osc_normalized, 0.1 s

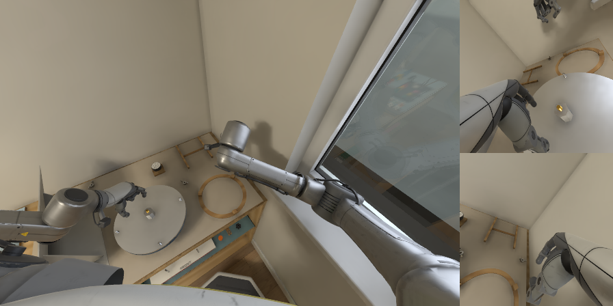R 592 93 1083, 0 0 -100, 97 26 0, 17, tips 16 28 122, 18 74 123, 7 47 80, -11 43 71. L 358 412 1002, 1 2 -100, -97 25 0, 47, tips 11 -7 134, 16 -93 136, 6 -47 80, -11 -44 71. Base. Camera 132 14 1629, 65 9 -76, 14 -99 0

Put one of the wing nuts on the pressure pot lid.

[0.000, 0.000, 0.000, 0.000, 0.000, 0.000, 0.69, 0.000, 0.000, 0.000, 0.000, 0.000, 0.000, 0.000, 0.000, 0.000, 0.000, 0.000, 0.000, 0.031, 0.094, -0.025, 0.017, -0.004, 0.112, 0.36, 0.003, -0.017, 0.001, 0.000, 0.019, 0.001, 0.000, 0.000, 0.000, 0.000, 0.000, 0.000, 0.000, 0.000, 0.000]
